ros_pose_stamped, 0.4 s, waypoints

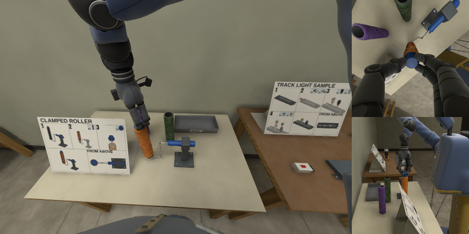R 438 211 1051, 0 0 -100, -70 -72 0, 19, tips 0 -20 175, 15 20 177, -15 22 178. Camera 138 11 1386, 71 11 -69, 16 -99 0
pose: {position: {x: 0.4384, y: 0.2112, z: 1.0509}, orientation: {x: 0.927, y: -0.375, z: 0.001, w: 0.001}}
gripper: {position: 0.0187}
thumb: {thumb_x: 0.0000, thumb_y: -0.0202, thumb_z: 0.1755}
index: {index_x: 0.0152, index_y: 0.0200, index_z: 0.1770}
middle: {middle_x: -0.0152, middle_y: 0.0222, middle_z: 0.1776}

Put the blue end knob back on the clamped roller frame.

pose: {position: {x: 0.4349, y: 0.2104, z: 1.0501}, orientation: {x: 0.712, y: -0.702, z: -0.003, w: 0.001}}
gripper: {position: 0.0037}
thumb: {thumb_x: 0.0000, thumb_y: 0.0046, thumb_z: 0.1645}
index: {index_x: 0.0152, index_y: 0.0019, index_z: 0.1700}
middle: {middle_x: -0.0152, middle_y: 0.0012, middle_z: 0.1696}
